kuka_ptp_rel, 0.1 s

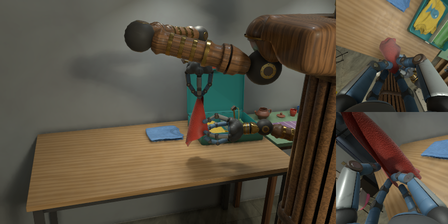R joints 67 22 -126 116 -153 20 -19, 467 263 188, 38 91 -14, 10 -19 -98, 78, tips 0 -55 179, 9 0 178, 0 43 179, -10 0 178. L joints 74 102 -88 133 -79 79 36, 502 301 379, 3 -8 -100, 92 -38 6, 38, tips 0 30 179, 10 0 178, 0 -28 179, -9 0 177. Torso joints 411. Base. Camera -897 902 872, 89 -28 -37, -29 -96 3

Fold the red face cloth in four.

R: PTP_REL {A1 -1.42, A2 0.81, A3 0.57, A4 -0.13, A5 -2.04, A6 -0.59, A7 2.77}
R: GRIP(78.0)
L: PTP_REL {A1 -0.02, A2 -0.06, A3 -0.13, A4 0.02, A5 -0.14, A6 -0.05, A7 0.03}
SET_torso({t1 1.1})
